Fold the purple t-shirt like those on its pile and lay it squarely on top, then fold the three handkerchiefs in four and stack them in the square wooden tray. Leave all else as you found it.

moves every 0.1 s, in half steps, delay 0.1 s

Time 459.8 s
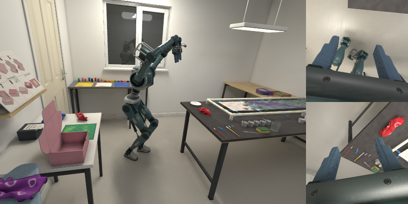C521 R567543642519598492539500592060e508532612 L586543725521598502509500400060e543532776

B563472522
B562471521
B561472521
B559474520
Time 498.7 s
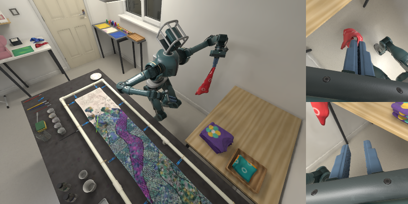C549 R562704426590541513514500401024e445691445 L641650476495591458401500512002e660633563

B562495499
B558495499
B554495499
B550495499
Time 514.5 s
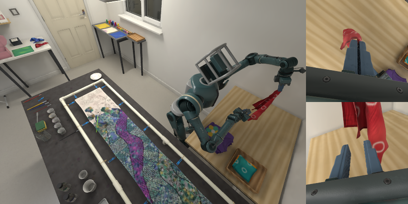C549 R710707408587517546547500412024e607714335 L736650414538591483460500408002e715633491

hold
hold
hold
hold
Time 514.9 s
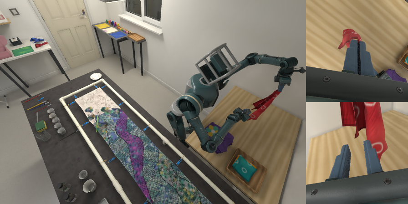C549 R710707408587517546547500412024e607714335 L736650414538591483460500408002e715633491

hold
hold
R515502511499500503500
R530506521498502505500
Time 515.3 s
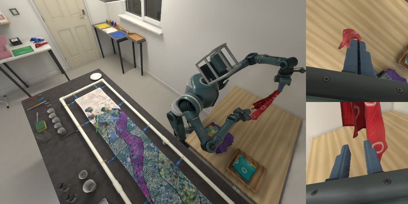C549 R711707408587518546547500412024e608714336 L736650413538591483460500408002e715633491

R534506525497502508500
R533506524497502508500
R530506521498502505500
R529508519498504505500
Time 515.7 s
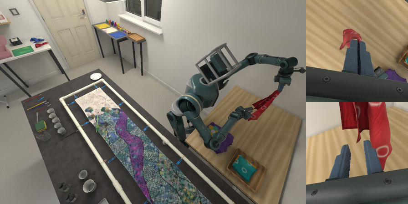C549 R718708414587523544546500411024e616713341 L736650414538591483460500408002e715633491

R528508517496504506500
R526504516496502506500
R523506515e523486515
R522506513e518490514
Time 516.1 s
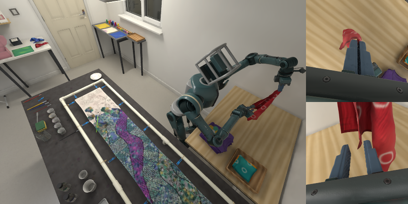C549 R723709417586527542544500410024e622711346 L736650414538591483460500408002e715633491

R521506511
R521506511
R518506508
R516506507
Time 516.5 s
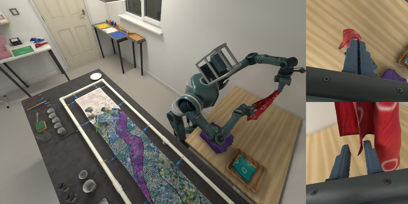C549 R728711420586527542544500410024e625710349 L736650414538591483460500408002e715633491

R510504503
hold
R500500500
hold
R500500500500500500494
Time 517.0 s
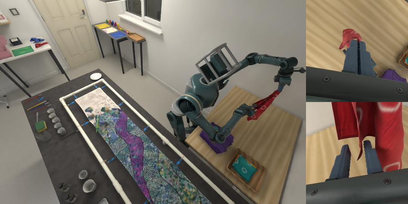C549 R730711420586527542544500410024e625710350 L736650414538591483460500408002e715633491

R499500496
R498500494501500502495
R498500494
R499500496500500500500
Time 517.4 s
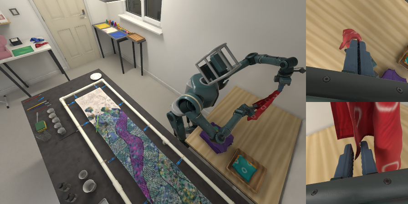C549 R729711420586528542544500410014e625710349 L736650414538591483460500408002e715633491

hold
hold
R500500500500500500493
R500500500500500500493
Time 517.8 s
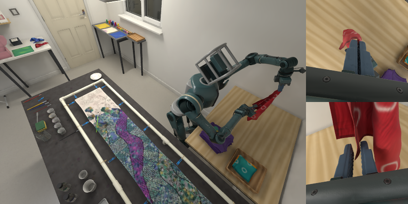C549 R729711419586528542544500410005e625710349 L736650414538591483460500408002e715633491

hold
R500500500500500500505
R500500500500500500495
hold
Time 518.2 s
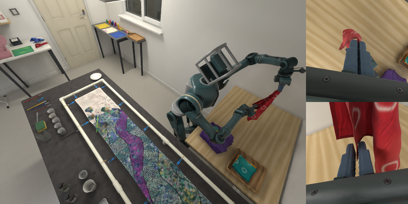C549 R729711419586528542544500410002e625710349 L736650414538591483460500408002e715633491

hold
hold
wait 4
R486498491496498506500 L499502503498492507500
R471496481491496514500 L496502506499486513500
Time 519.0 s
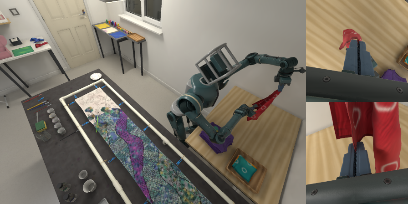C549 R729711419586528542544500410002e625710349 L735650414538591483461499408002e715633491

R465494477488496518500 L497504508498482518500
R466494479488496518500 L497504508497482519500e497496499
R469492480488494518500e495446465 L497506510496482517500
R468490478489494517500e494444468 L497506510498482516500
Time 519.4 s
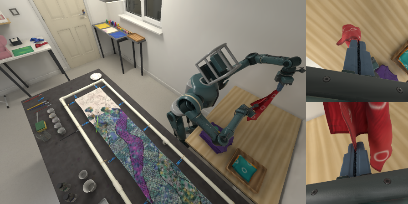C549 R721710414580544542547497412002e623699340 L735651415527595485475492403002e715633491

R467490476489496517500 L497508510498482516500
R466490475488496518500 L497508508497482519500
R466488475488496518500 L499510509497482519500
R465484475488494518500 L500512511498482518500
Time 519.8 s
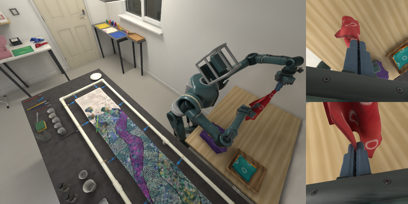C549 R714708408572557540551496414002e621689334 L734653417516598486490488401002e715634491

R464484473488494518500 L499514513498482516500
R464482473489496517500 L499516513496482517500
R464480473489496517500 L500518515497482519500
R466478473488494518500 L501520513498482518500
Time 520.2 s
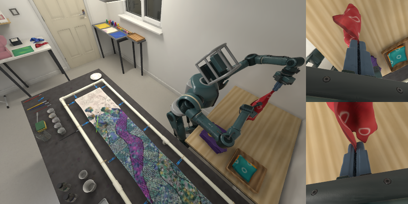C549 R706704403563569537554496416002e619680331 L734656420506599485505485401002e716637493

R468478472487494516500 L498520511498482518500
R469480476489496515500 L497518510496482517500
R472480479489496515500 L495518509497484514500
R475478480489496515500 L494520507497486514500
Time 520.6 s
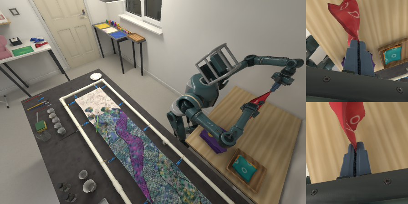C549 R699699397553579532558495419002e617673329 L733660422496599484519485403002e717641496

R477480481491496514500 L493520505497486514500
R478480483491496514500 L495518504497486514500
R478478483491496514500 L493520505497486514500
R479478485491496514500 L493520505499486513500
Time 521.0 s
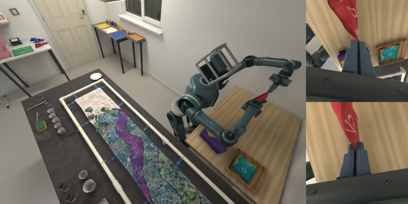C549 R694694393543586528561495421002e617667329 L732665423487597480531485406002e718644499

R480478486491496514500 L493520505499486513500
R482478486491498514500 L493520503497486514500
R482478486490496513500 L491520506497484514500e498510516
R480478486490496513500 L491520506497484514500
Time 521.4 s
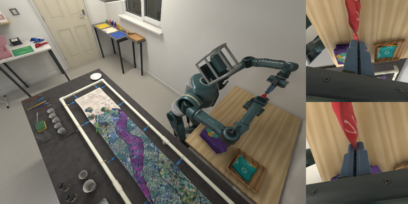C549 R690690390534592522563496422002e617661331 L730669424479595477543488410002e718647502

R480478486491496514500 L491520504497484514500
R482480486489496517500 L488520503498484518500
R482480486489496517500 L487520501497482519500
R480478486488496518500 L485520500496482517500
